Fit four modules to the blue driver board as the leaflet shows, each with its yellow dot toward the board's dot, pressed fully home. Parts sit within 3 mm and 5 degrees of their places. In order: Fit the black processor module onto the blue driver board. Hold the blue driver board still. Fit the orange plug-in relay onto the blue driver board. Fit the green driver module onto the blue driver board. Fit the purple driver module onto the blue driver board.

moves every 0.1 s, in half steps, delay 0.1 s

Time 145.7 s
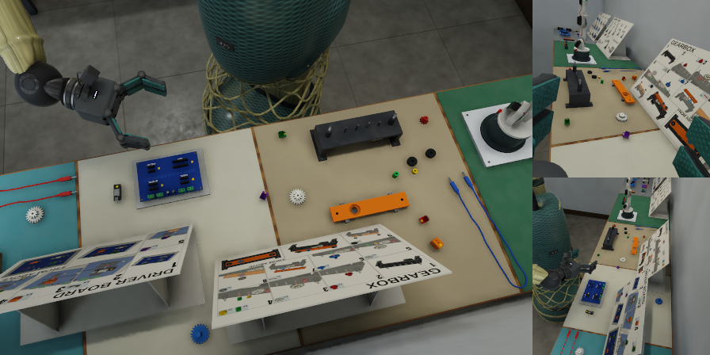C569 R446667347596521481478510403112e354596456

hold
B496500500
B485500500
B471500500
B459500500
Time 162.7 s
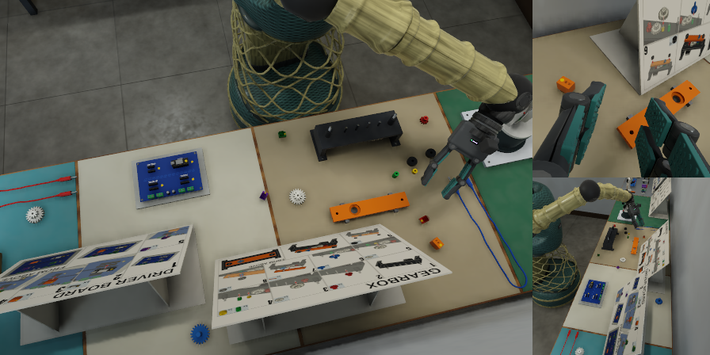C569 R602702316449560438422499563042e523618380

R515530415496516501500
R517530418497516499500
R515526429498512501500
R514520445497510502500
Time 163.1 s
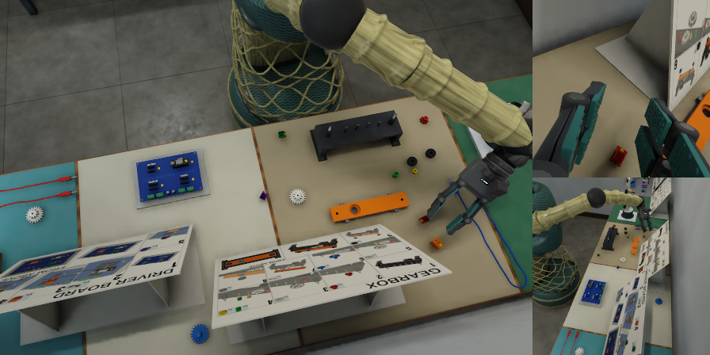C569 R605707300443560444430499571042e534632377

R509512463496506501500
R506508477497502499500
R504502488
R502500496500500500500
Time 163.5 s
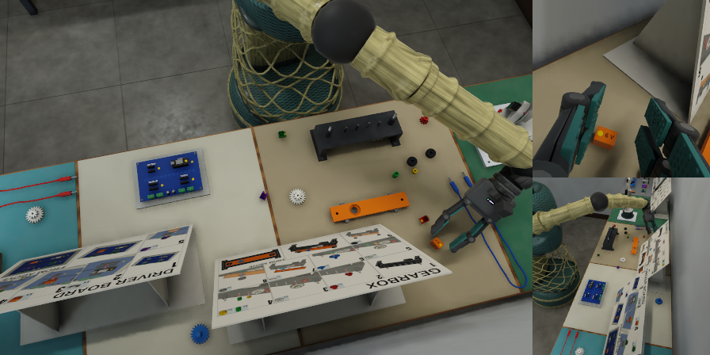C569 R606709294441559445432500574042e538638376

R501500502
hold
R500504500500502500500
R498518494500508500500
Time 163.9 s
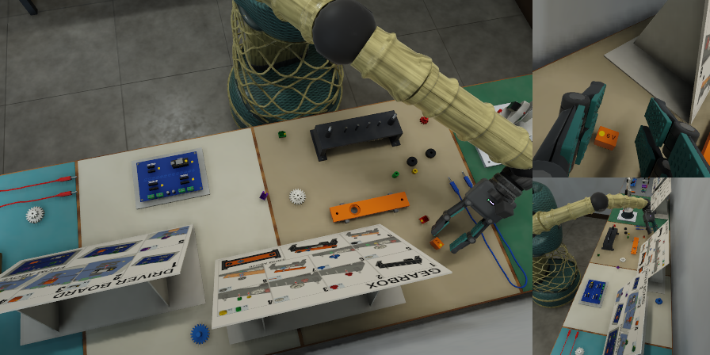C569 R606709294440559446433500574042e538639376

R497534488498514501500
R498538489498512501500
R498532497
R498520501
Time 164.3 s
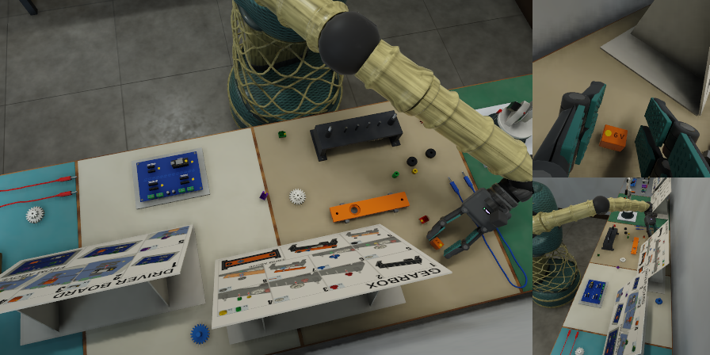C569 R606717292436558450439500579042e542646375

R500514500
R502510499
hold
hold
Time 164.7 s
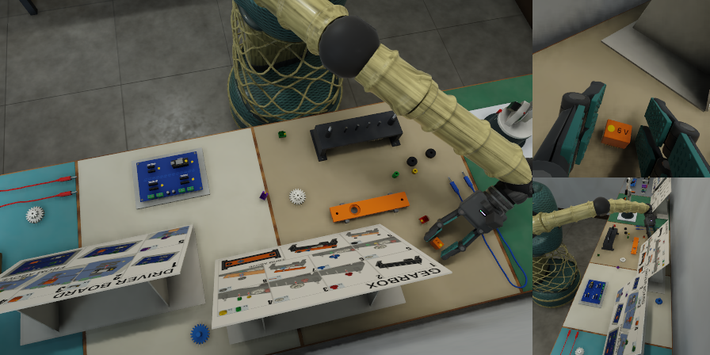C569 R606719292436558450438500579042e542647375

hold
R500498500500500500460
R498498501500500500460
R498498501500500500461
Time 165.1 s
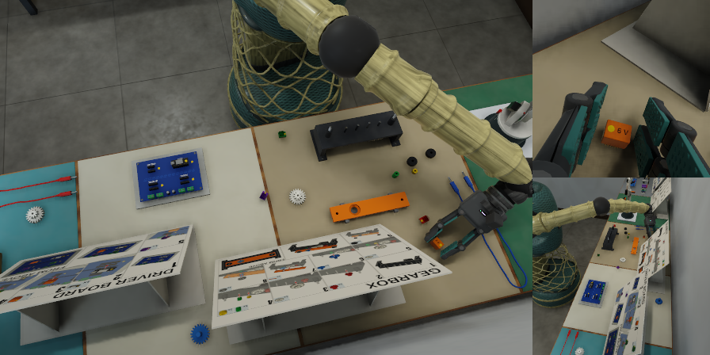C569 R606719292436558450438500579023e542647375

R501500502
hold
R500500500
hold
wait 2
